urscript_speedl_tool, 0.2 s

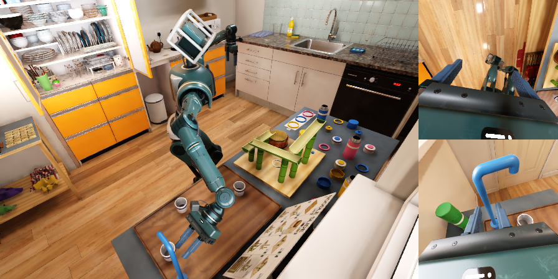R -125 669 302, -69 48 -55, -62 1 79, 31. L 130 508 1552, 1 100 0, 37 -1 -93, 110. Base. Camera 896, -4 62 79, 100 6 0

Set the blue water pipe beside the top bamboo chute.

speedl(in_tool([-0.029, -0.011, 0.031, 0.05, 0.01, -0.07]), a=5) # right
rq_move(183) # right
speedl(in_tool([0.000, 0.000, 0.000, 0.00, 0.00, 0.00]), a=5) # left
rq_move(0) # left
set_base([0.000, 0.000, 0.00])
